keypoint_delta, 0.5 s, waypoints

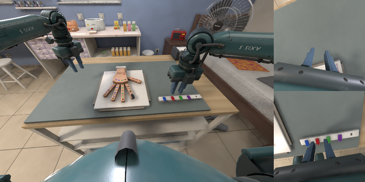R 179 305 304, -2 100 1, 99 2 12, 27. L -316 278 450, 0 100 0, 46 0 89, 30. Base. Head -4 45. Camera 377, 0 71 70, 100 0 0

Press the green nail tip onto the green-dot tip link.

R531516501503501502503500498 L500501500499499500499499500 B500500500 E500500
